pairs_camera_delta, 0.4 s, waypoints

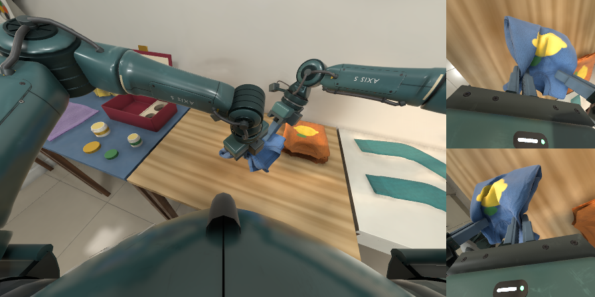R 152 -41 504, -36 72 60, 68 -23 69, 9. L 70 13 455, 13 42 90, 75 -63 19, 7. Base. Head 0 49. Camera 1289, 0 -66 -75

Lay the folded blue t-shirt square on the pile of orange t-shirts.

R: position x=+1 y=+0 z=+0 rotation rx=+0.0 ry=+0.1 rz=+0.3 grip=-4 | L: position x=+1 y=+1 z=+0 rotation rx=+0.0 ry=-0.1 rz=+0.1 grip=+1 | base forward=+9 left=-21 turn_left=-10.8
